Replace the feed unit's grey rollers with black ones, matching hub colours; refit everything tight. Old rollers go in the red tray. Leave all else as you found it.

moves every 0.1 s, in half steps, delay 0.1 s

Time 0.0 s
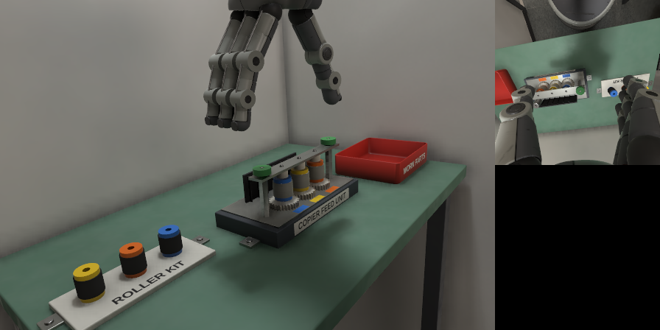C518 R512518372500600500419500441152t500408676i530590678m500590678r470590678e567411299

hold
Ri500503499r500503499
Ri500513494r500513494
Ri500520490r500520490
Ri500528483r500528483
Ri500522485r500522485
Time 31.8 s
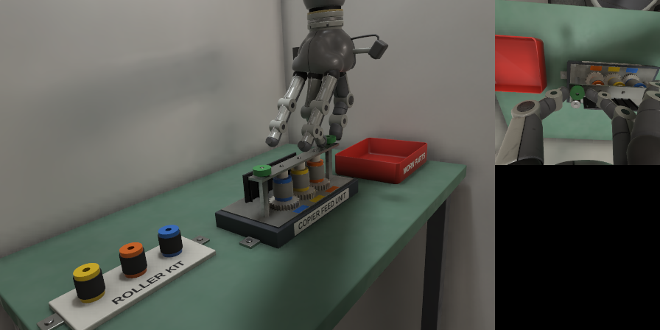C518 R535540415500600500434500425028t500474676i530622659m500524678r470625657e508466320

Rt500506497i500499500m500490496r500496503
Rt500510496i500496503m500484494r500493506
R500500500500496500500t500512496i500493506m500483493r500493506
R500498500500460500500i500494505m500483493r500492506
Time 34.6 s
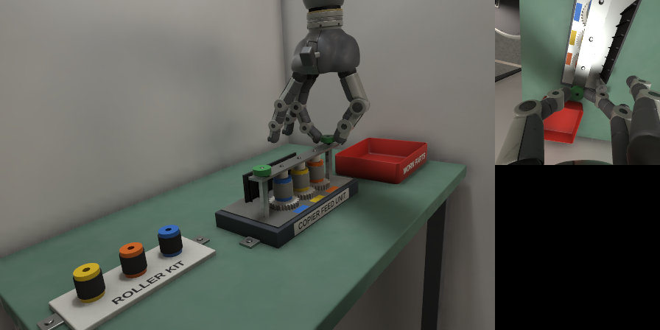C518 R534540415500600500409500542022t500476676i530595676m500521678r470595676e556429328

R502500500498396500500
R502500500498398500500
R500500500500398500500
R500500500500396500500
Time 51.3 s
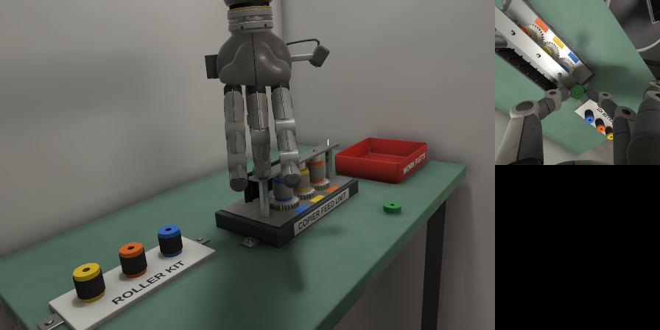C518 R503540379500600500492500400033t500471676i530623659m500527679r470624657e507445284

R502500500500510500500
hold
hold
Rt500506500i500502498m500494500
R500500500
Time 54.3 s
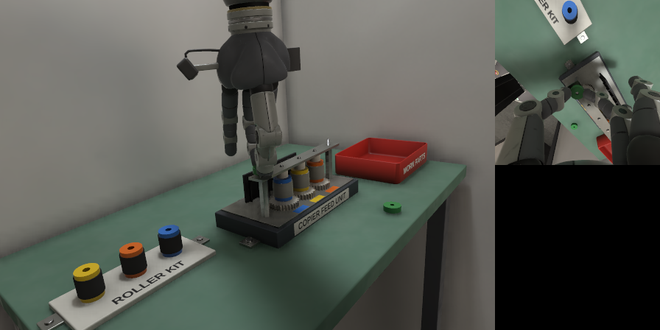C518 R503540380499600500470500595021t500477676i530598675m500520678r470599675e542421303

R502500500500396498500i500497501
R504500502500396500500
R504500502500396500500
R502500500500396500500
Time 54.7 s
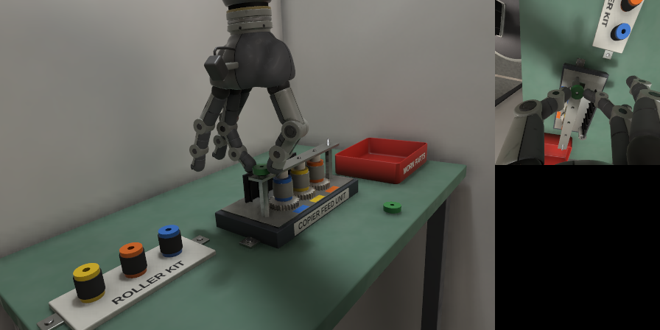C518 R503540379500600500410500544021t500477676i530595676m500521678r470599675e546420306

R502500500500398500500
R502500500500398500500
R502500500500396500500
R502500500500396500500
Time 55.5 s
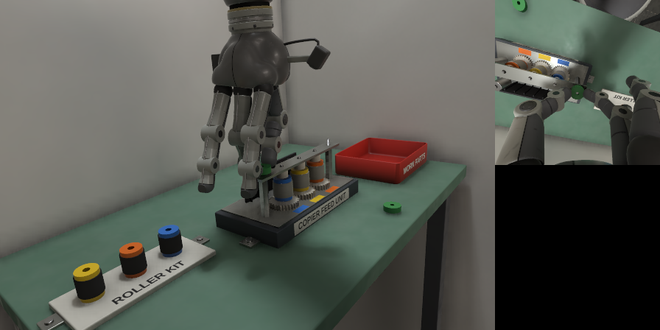C518 R503540379500600500461500408020t500477676i530595676m500521678r470599675e556420313

R502502500500398500500
R502500500500428500500
R502500500498472500500
hold
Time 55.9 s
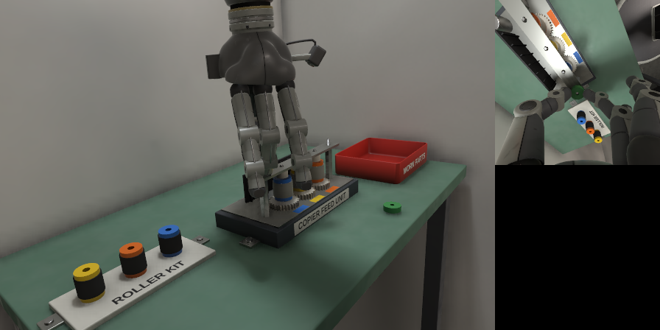C518 R503540379500600500522500403020t500477676i530595676m500520678r470599675e559419315

R502502498500500500500
hold
Rt500510496m500484494
R502500500500502498500t500505499m500493498
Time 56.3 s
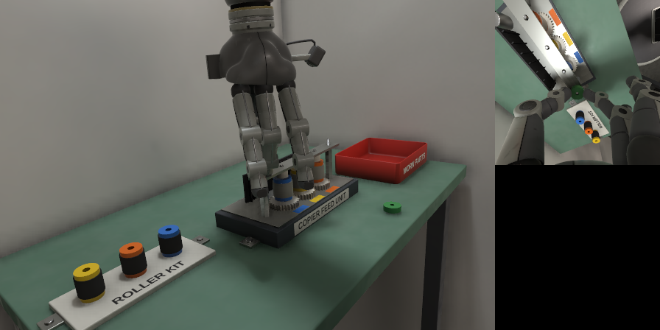C518 R503540379499600500523500403020t500477676i530595676m500520678r470599675e559420315

R502500500500504498500t500499500m500501500
R502502500500506500500t500498500m500502500
R502502500500508500500t500497500m500503500
R500500500500536500500t500497500m500504500
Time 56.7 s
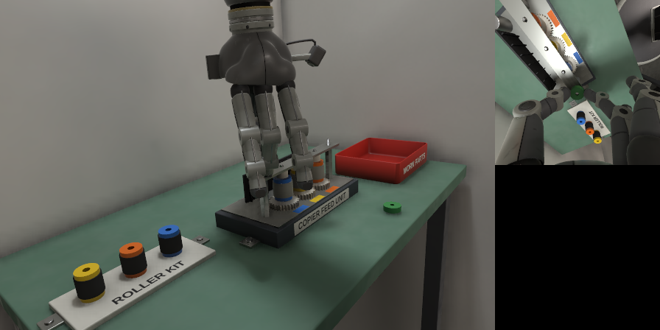C518 R503540379500600500520500402025t500475676i530595676m500522678r470599675e559420315

R498498498500574500500t500497500
R498496498500596500500i500504498m500503500r500503498
R498496500500604500500i500515492r500514491
R498498502500604500500i500520489r500519487
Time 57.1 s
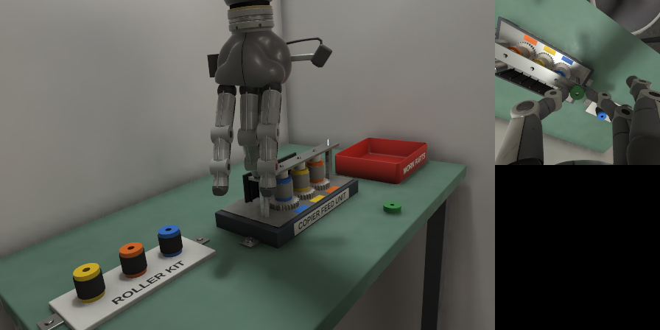C518 R503540379500600500463500407031t500472676i530596675m500526678r470600674e556419313

R500500500500604500500i500520488r500519487
R500500500500604500500i500515489r500513490
R500500500500604500500i500510492r500508494
R500500500500604500500e478502482
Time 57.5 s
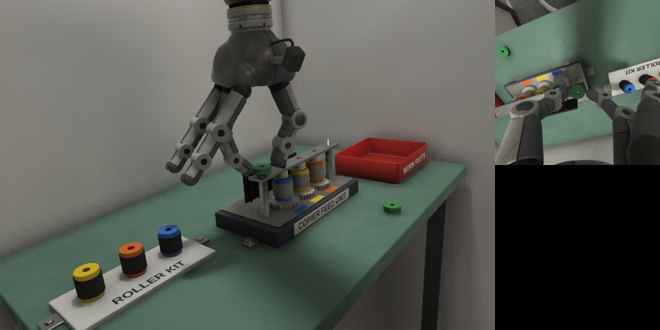C518 R503540379500600500407500463032t500471676i530619662m500527678r470621660e552419311

R500500500500604500500i500505496r500505496
R500500500500604500500
R502500502500604500500i500502498r500502498
R502500500500602500500
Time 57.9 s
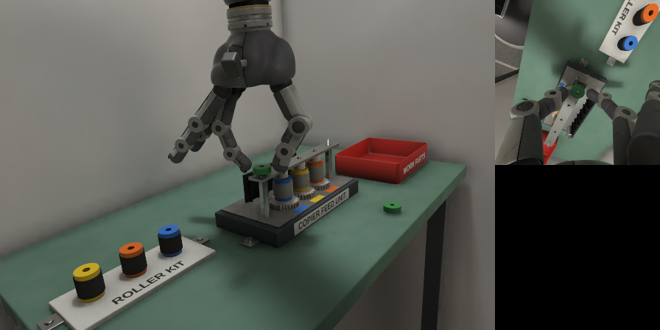C518 R503540380500600500410500543032t500471676i530624658m500527678r470625657e548420307

R500500500500602500500
R500500500500604500500
R500500500500604500500
R502500500500606500500e471506479
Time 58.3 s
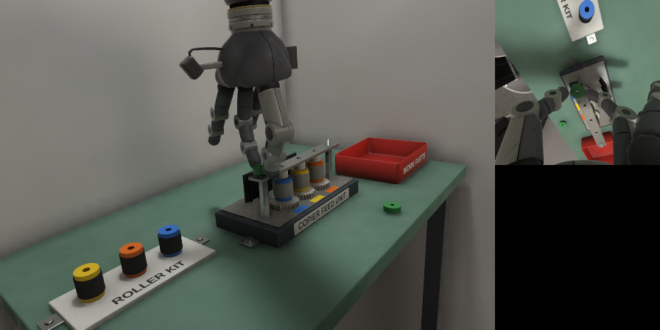C518 R503540380500600500468500595032t500471676i530625657m500527678r470624657e543421304

R502502500500608500500
R500502500500608500500
R500500500500610500500
R502500500500608500500
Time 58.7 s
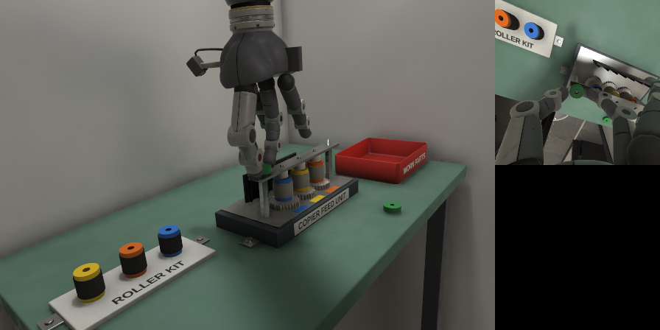C518 R503540380500600500550501587032t500471676i530625657m500527678r470624657e537423300

R500500498500608498500
R500500498500612498500
R500500500502614500500e457522473
R502500500500614500500
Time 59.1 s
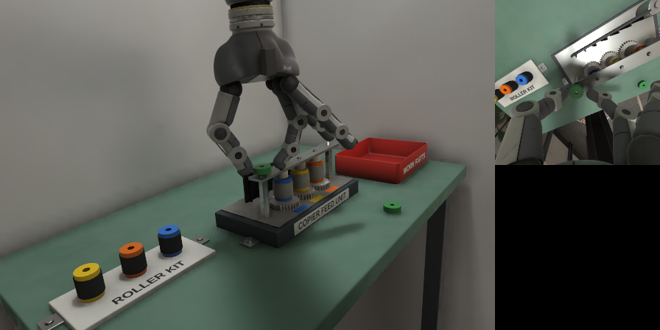C518 R503540379500600500598500518032t500471676i530625657m500527678r470624657e530426296

R500500500500612500500
R500500500500612500500
R500500498500614498500
R498500498500614498500
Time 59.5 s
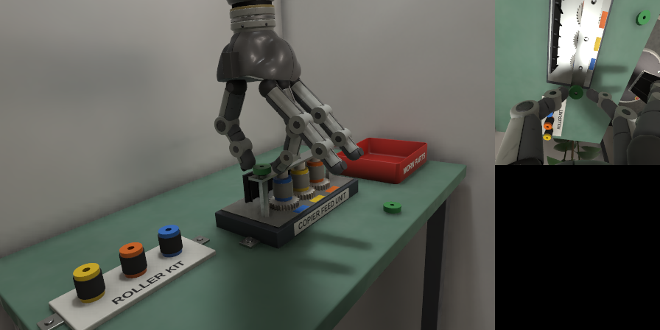C518 R504540379500600500576500435032t500471676i530625657m500527678r470624657e520432290

R498502500500614500500
R500504500500614500500
R500504500500602500500
R500502500500558500500
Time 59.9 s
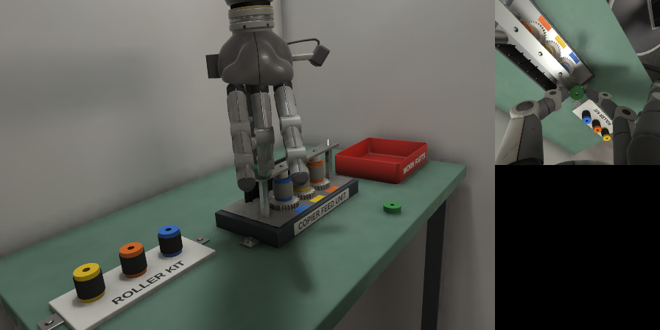C518 R503540379500600500498500400032t500471676i530625657m500527678r470624657e508443284

R502500502500518500500
R502500502
hold
Rt500506500m500495500
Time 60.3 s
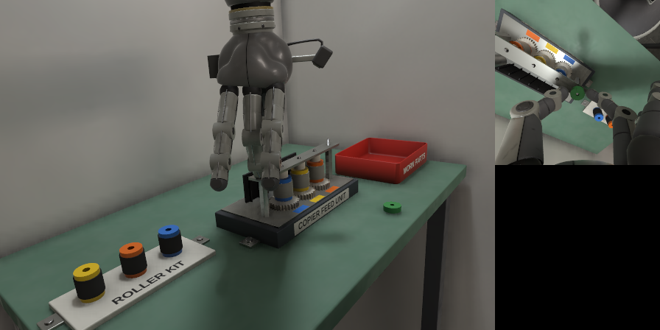C518 R503540379500600500480500402032t500471676i530625657m500527678r470624657e505447283

hold
Rm500495500
Rt500506500m500495500
Rt500503499m500495499
Rt500507497i500495504m500489496r500495504
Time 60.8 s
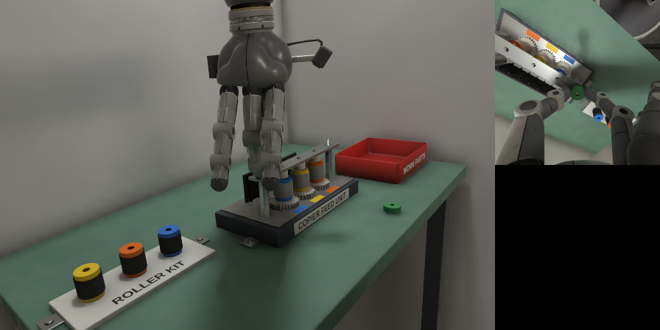C518 R503540379500600500481500402023t500476677i530625657m500523679r470624657e505447283

Rt500511496i500493506m500482493r500493506
Rt500512496i500493506m500482493r500493506
R500500500500488500500t500512496i500492506m500481493r500492506
R500500500500446500500i500492506m500482493r500492506
R500500500500404500500i500492506r500492506
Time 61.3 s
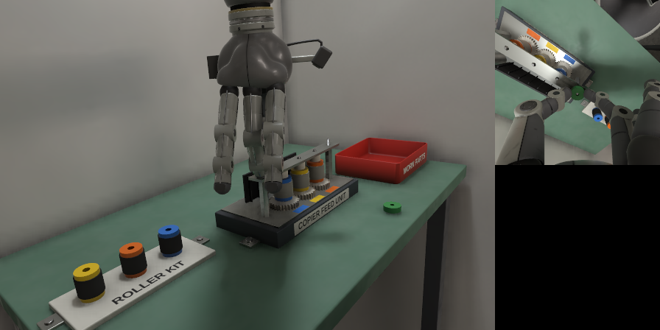C518 R503540379500600500485500401021t500477676i530617663m500521678r470617664e505447284

R502500498500386500500i500492505r500492505
R502500498500384500500i500492505r500492505
R502500498500386500500i500492505r500493504
R502500498500386500500i500492504m500483494r500493504
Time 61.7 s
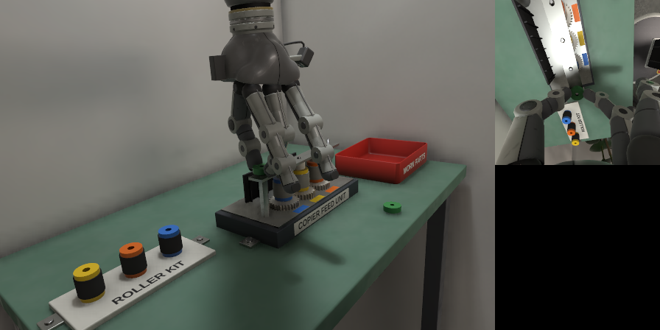C518 R503540380500600500561500421021t500477676i530607670m500521678r470607671e515436288

R502500498500384498500
R502500498500386498500i500496502r500495502
R504500498500386500500i500495502r500496502
R504500500498386500500
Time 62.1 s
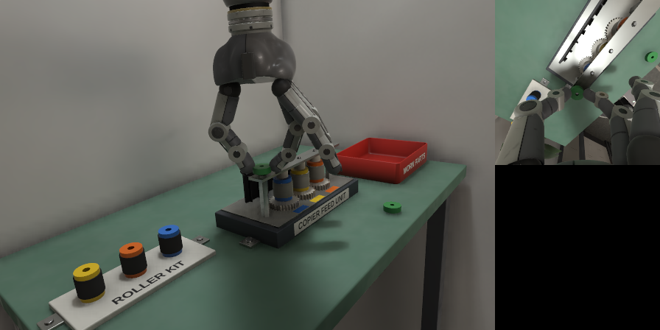C518 R503540380500600501600500498021t500477676i530599674m500521678r470600674e526428293

R504500500498388498500r500496501
R504500500500390498500
R504500498500390500500
R506500499500392500500
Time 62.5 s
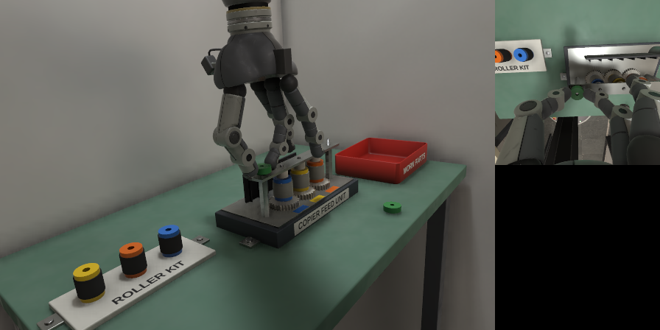C518 R503540380500600500565500576021t500477676i530595676m500521678r470595676e535424299

R506500499500392500500
R504502500500390500500
R504500502500392500500e520496516
R504500502500396498500
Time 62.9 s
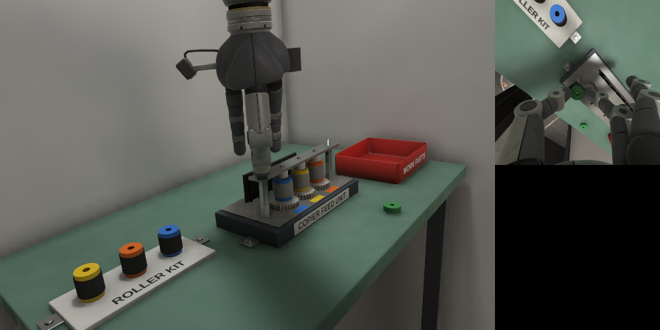C518 R503540379500600500486500599021t500477676i530595676m500521678r470594676e542421303

R504502502500396498500
R504500502500396500500
R504500502500396500500
R504502502500396500500
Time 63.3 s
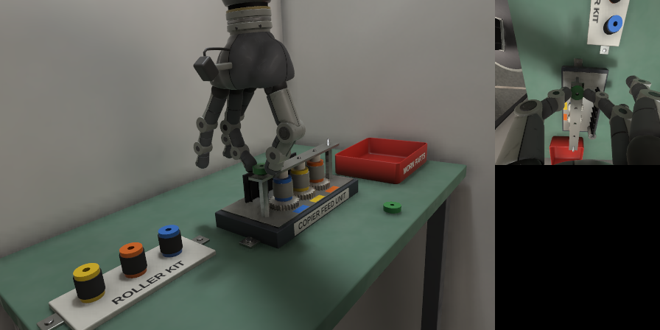C518 R503540379500600500418500558021t500477676i530595676m500521678r470594676e546420306

R504500504500396500500
R502500504500396500500
R502502502500396500500
R502500502500396500500
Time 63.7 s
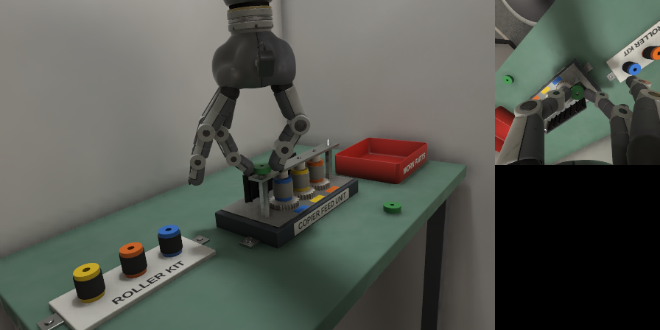C518 R503540379500600500402500480021t500477676i530595676m500521678r470594676e551420310

R502500502500396500500
R502502502500396500500
R502502502500396500500e511502511
R502500502500396500500
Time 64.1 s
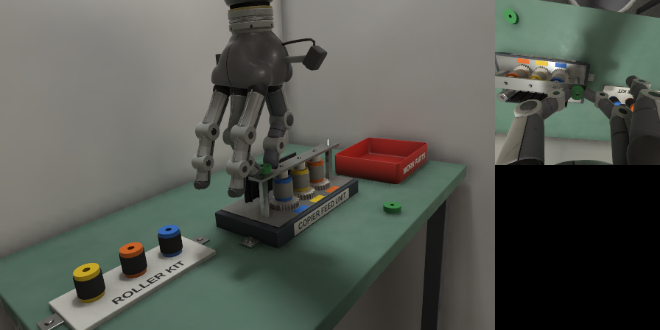C518 R503540379500600500447500415021t500477676i530595676m500521678r470594676e556419313

R500500500500396500500
R500502500500418500500
R500502500500460500500
hold
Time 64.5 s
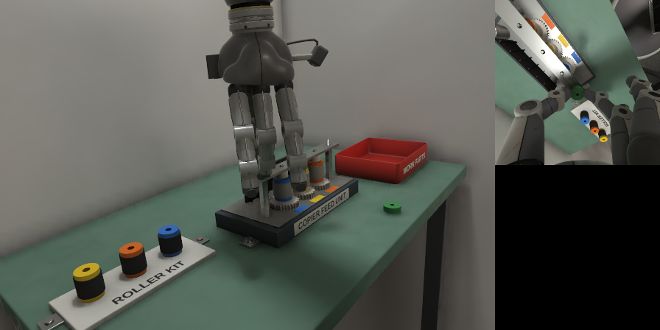C518 R503540379500600500518500402021t500477676i530595676m500521678r470594676e559420315

hold
Rt500510497m500486495
R500500498500502500500t500504499m500494498
R500500498500504500500t500499500m500501500
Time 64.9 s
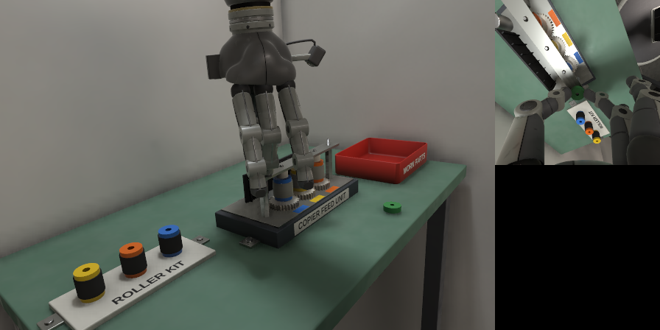C518 R503540379500600500522500403021t500477676i530595676m500521678r470594676e559420316

R500500500500512500500t500498500m500502500
R500500500500548500500t500497500m500503500
R500498500500584500500t500496500m500504500
R500498500500600500500t500496500i500514493m500504500r500513494
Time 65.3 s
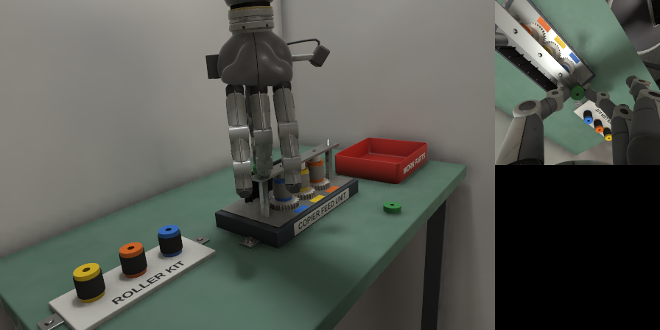C518 R503540379500600500496500400026t500474676i530595676m500524678r470594676e558420315

R500498500500604500500i500517491r500520489
R500498500500604500500i500517490r500517490
R500500500500604500500i500516489r500516489
R500500500500604500500i500513490r500511492
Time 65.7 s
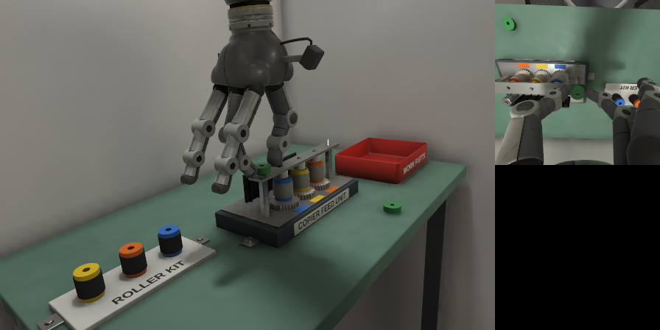C518 R503540379500600500425500434033t500471676i530612667m500527678r470612666e554419312

R500500502500604500500i500510492r500509493
R500500502500604500500r500506495e476502485
R500500500500604500500
R500500500500604500500i500501499
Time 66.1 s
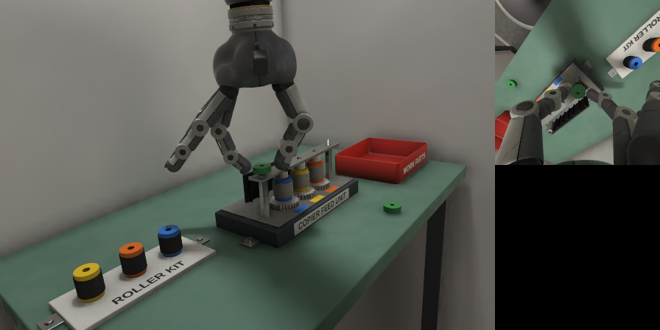C518 R503540380500600500400500509033t500471676i530624658m500527678r470623658e550420309

R500500500500604500500
R500500500500604500500
R500500500500604500500
R502500500500604500500
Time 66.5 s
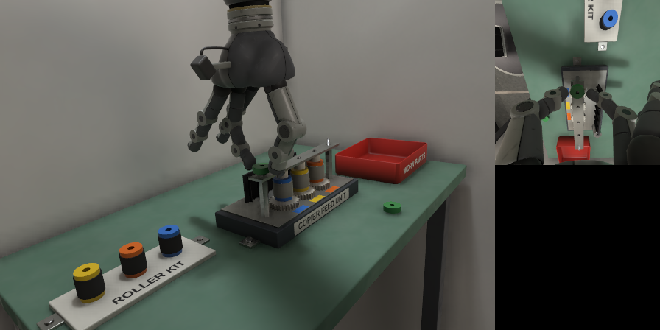C518 R503540380500600500439500579033t500471676i530625657m500527678r470624657e545420306

R502500500500604500500
R500500500500606500500e471508479
R500500500500608500500
R500500500500608500500
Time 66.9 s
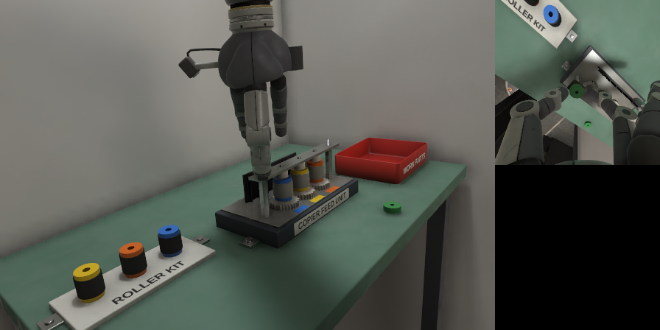C518 R503540380500600500516500599033t500471676i530625657m500527678r470624657e540422302

R502500500500608500500
R502502500500608500500
R500500498500608500500
R502500498500612498500
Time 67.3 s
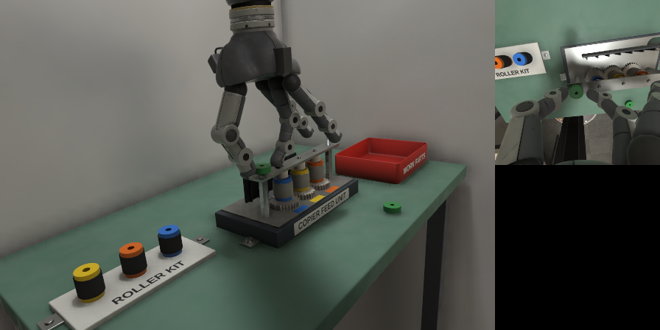C518 R504540380500600500585500553033t500471676i530625657m500527678r470624657e534424298

R502500500500614498500e455524473
R500500500500614500500
R498500500502614500500
R500500500500614500500
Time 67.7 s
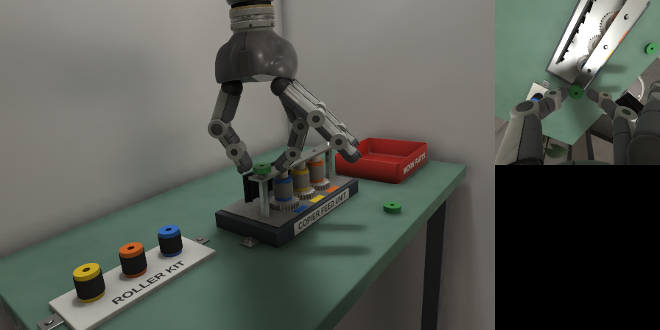C518 R504540379500600500594500467033t500471676i530625657m500527678r470624657e525429293

R500502498500612500500
R500502500500614498500
R498502500500614498500
R498502500500612500500
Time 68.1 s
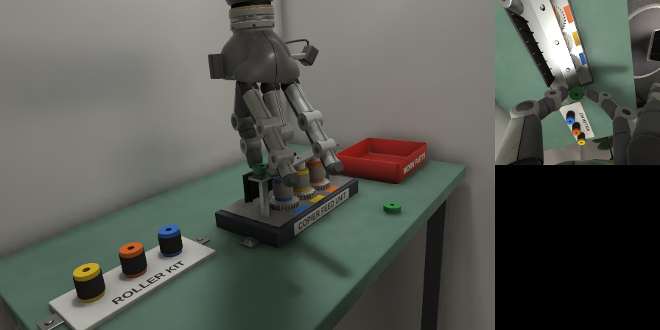C518 R503540379500600500533500406033t500471676i530625657m500527678r470624657e514437287

R500502500500590500500
R500502500500544500500
R500502500500510500500
hold
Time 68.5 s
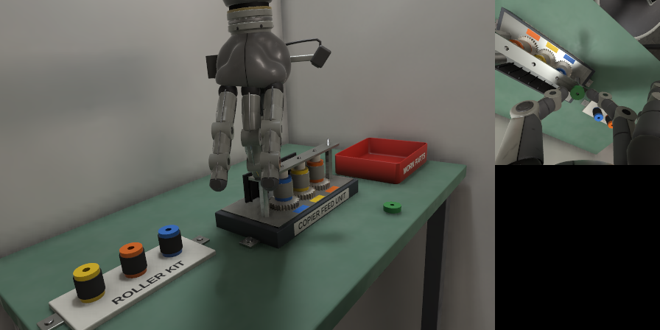C518 R503540379500600500481500402033t500471676i530625657m500527678r470624657e506447283

hold
Rt500506500m500494500
hold
Rt500506500m500494500
Rt500503499i500499501m500496499r500500501
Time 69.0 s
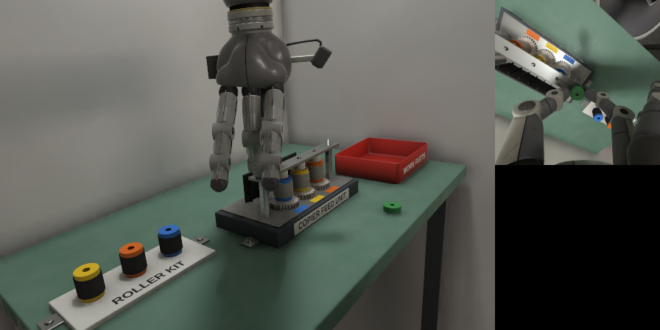C518 R503540379500600500481500402025t500474677i530625657m500523678r470624657e506447283

Rt500507497i500496504m500491496r500495504
Rt500511496i500493506m500485494r500493506
R500500500500478500500i500492507m500485494r500490509
R502498500500432500500t500511496i500490508m500485494r500493505
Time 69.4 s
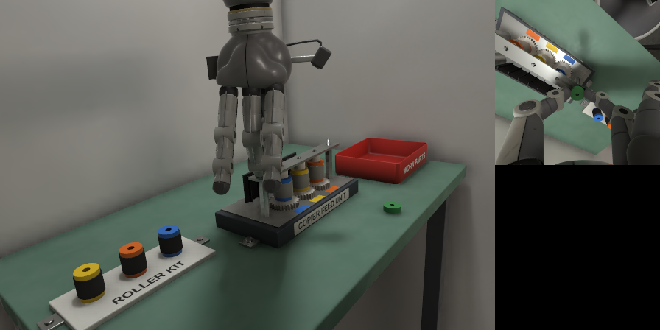C518 R503541379500600500484500401022t500476676i530619662m500521678r470616664e506447284

R502498500500398500500i500493505r500495504
R502498500500388500500t500512496i500494504m500484495r500494504
R502498500500386500500i500496503r500493504
R502498500500386500500i500495503r500495503
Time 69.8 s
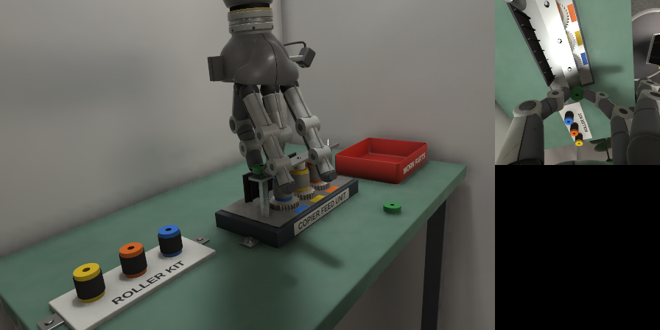C518 R503541379500600500557500418021t500476676i530610669m500520677r470609669e514437287

R502498500500386500500m500484494r500495503
R502498500500388500500i500498501r500494503
R504498500500388500500i500497502m500485494r500495502
R504498500500386500500
